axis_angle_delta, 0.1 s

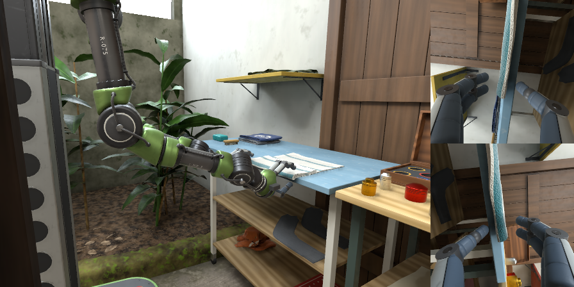R 648 -197 805, 97 26 3, -3 -1 100, 46, tips 0 -32 145, 12 31 147, -12 31 147. L 616 29 804, 100 1 5, 5 0 -100, 46, tips 0 32 146, 12 -31 147, -12 -31 147. Base. Camera 96 -903 1073, 36 92 -18, 93 -37 0

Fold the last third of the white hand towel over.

right position: 0.0 0.0 0.0; rotation: 0.61 0.79 -0.03 0.1; gripper: 4.1; thumb: 0.0 0.5 0.0; index: 0.0 -0.5 0.0; middle: 0.0 -0.5 0.0
left position: 0.0 0.0 0.0; rotation: 0.51 0.83 0.22 0.1; gripper: 4.1; thumb: 0.0 -0.5 0.0; index: 0.0 0.5 0.0; middle: 0.0 0.5 0.0
